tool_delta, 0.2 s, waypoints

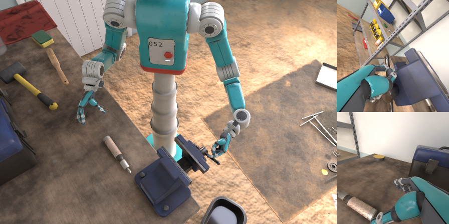R -246 686 448, 43 71 -56, -79 0 -61, 63, tips 10 -8 81, 14 69 82, 3 70 83, -8 70 80, -19 69 68. L 143 728 353, -98 -1 -20, -18 -45 88, 0, tips 22 -51 63, 19 -56 84, 4 -26 42, -6 -25 39, -14 -25 36. Camera 805, 1 82 57, 100 -1 0

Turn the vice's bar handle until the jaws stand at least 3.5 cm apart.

R501501502499500499500t500500500i500500500r500500500 L450478501499500500500t500498499i506487497m500500500r500500500l500500500
